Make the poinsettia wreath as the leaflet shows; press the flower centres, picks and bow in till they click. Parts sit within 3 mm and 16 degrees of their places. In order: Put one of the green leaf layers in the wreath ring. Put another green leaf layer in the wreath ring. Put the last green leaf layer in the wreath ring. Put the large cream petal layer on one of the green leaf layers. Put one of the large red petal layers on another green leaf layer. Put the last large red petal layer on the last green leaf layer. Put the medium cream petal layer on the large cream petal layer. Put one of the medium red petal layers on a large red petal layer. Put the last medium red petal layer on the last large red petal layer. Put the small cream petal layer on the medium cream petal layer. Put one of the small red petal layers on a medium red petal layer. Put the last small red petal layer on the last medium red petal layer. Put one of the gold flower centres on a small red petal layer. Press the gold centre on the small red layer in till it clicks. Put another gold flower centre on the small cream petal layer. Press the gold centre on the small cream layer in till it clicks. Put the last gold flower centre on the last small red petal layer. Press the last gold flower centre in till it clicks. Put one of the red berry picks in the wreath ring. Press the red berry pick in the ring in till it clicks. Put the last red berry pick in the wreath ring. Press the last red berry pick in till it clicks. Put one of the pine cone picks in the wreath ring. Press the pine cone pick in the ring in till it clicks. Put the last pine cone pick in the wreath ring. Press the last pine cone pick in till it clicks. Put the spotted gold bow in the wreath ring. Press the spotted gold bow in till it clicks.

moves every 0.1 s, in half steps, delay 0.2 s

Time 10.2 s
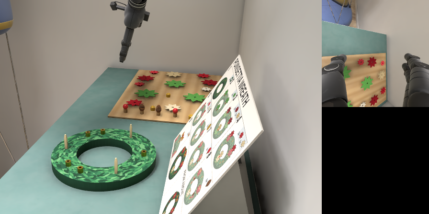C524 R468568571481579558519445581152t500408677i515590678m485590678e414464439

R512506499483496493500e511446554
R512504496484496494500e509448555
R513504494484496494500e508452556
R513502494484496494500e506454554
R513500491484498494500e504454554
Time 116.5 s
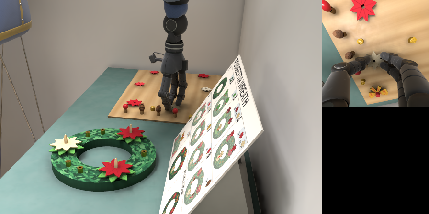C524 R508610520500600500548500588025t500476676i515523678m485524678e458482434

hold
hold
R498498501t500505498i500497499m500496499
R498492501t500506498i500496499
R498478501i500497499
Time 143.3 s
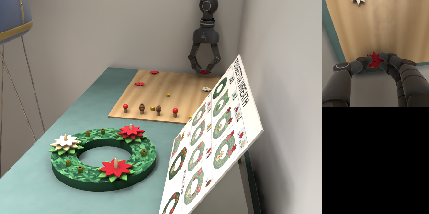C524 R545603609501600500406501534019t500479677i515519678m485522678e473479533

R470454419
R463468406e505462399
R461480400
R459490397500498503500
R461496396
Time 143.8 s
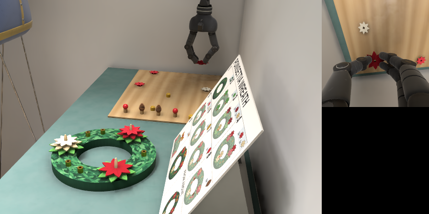C524 R538589590501600500406501533019t500479677i515519678m485522678e474464508

R461498396e489486400
R460498398
R459498399498498501500
R459498397
R460498398500498503500e473492406
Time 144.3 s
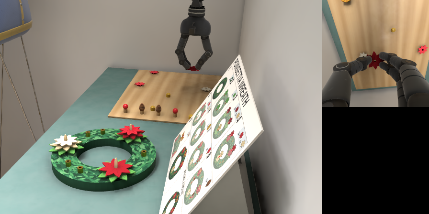C524 R527588562501600500405500532019t500479677i515519678m485522678e471458478

R460498398e469490407
R460498398e467492411
R460498398e463494413
R461496400498498501500
R460498401
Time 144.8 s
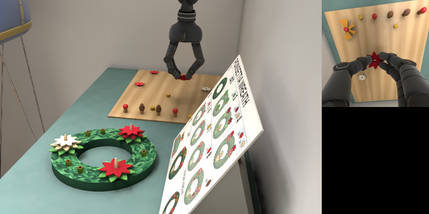C524 R516588533500600500405500531019t500479677i515519678m485522678e462455450

R460498398
R460496398e447496415
R460496398500498500500e444494420
R460498401e441500419
R461498400e439502423
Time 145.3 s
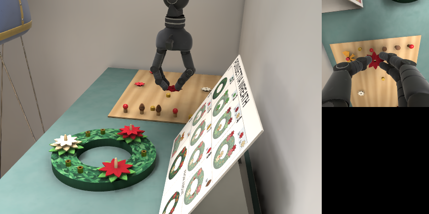C524 R506588504500600500405500530019t500479677i515519678m485522678e448453426

R461496400e437510424
R460496398498498501500e430538415
R460498398
R460500398
R460496398
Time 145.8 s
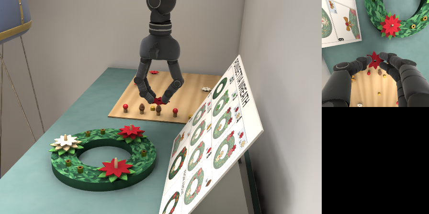C524 R495588476501600500404501528019t500479677i515519678m485522678e429455402

R461496403498498501500e426510444
R461496400e423508446
R460498398e419514447
R460498398e419518452
R460500401498498501500e419518454
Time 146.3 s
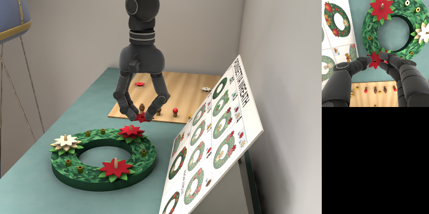C524 R484588448500600500404500527019t500479677i515519678m485522678e407459385

R464500408e430520463
R467502418e437518469
R474506435e451526476
R482508454e465536481
R489510474e479530488
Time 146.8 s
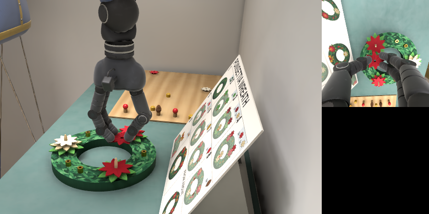C524 R474589421500600501403500526019t500479677i515519678m485522678e385463373

R494510492e494518495
R498508501
R498504504
R497502502
hold
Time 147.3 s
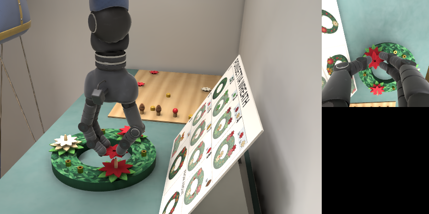C524 R471592414500600500403500526019t500479677i515519678m485522678e380469370

R498498501
hold
hold
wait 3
R499496506
hold
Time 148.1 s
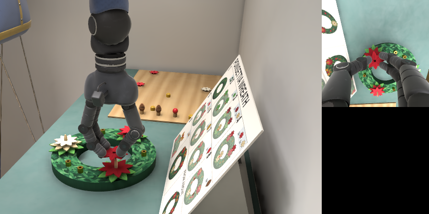C524 R471593414500600500403500526019t500479677i515519678m485522678e380469370

hold
hold
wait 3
R500500503
R502502503
R503502505500502500500
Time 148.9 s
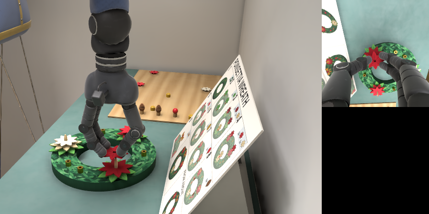C524 R471593414500600500403500526019t500479677i515519678m485522678e380469370

R501504504
R497506502
R497508502
R498508501
R498508501
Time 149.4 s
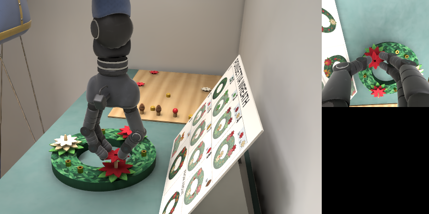C524 R472595414500600500404500527019t500479677i515519678m485522678e381470371

R498506504
R498506504
R498506504
R498508504
R500508503
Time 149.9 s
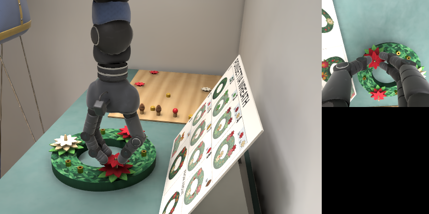C524 R472598414500600500404500527019t500479677i515519678m485522678e382471371

R500508503
R498506504e498518497
R497504502e494524495
R497502502
hold
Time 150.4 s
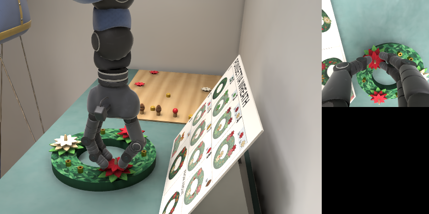C524 R472601414500600500404500527019t500479677i515519678m485522678e382473371

R500496503
hold
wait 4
Rt500507497
Rt500503498i500499499m500496498
R497496502t500496499i500505500m500502499
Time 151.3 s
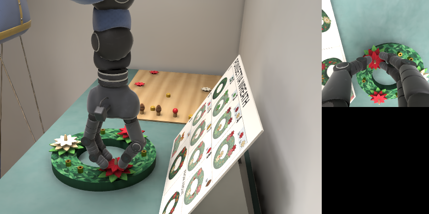C524 R472601414500600500404500527019t500479677i515519678m485522678e382475370

Rt500492500i500509500m500505500
Rt500492501i500510501m500506500
Ri500506501
Ri500502500m500502500
hold
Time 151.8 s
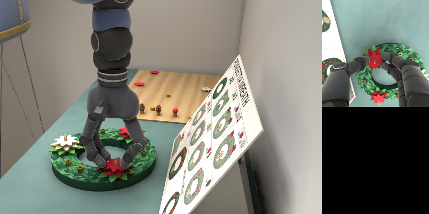C524 R472601414500600500404500527031t500473676i515526678m485526678e382475370

R500492503
R500480503
R498466504
R499450506
R501438512
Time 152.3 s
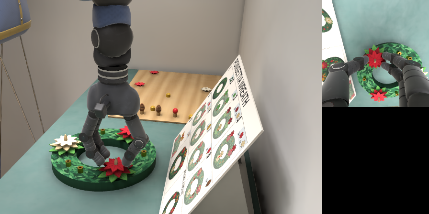C524 R472598414500600500404500527034t500471677i515528678m485528678e381474370

R510442525
R516458540e529478514
R524476559e545476519
R528488568
R527502562
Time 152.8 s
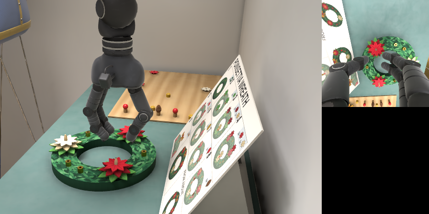C524 R475585421500600500404500527034t500471677i515528678m485528678e383469371

R519512548
R508518526
R500520510
R498510504
hold
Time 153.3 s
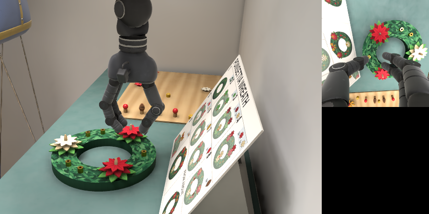C524 R481589433499600500404499527034t500471677i515528678m485528678e395468377

hold
hold
hold
Rt500490503i500510503m500510503
Rt500469506i500531506m500531506
Rt500452503i500545503m500545503
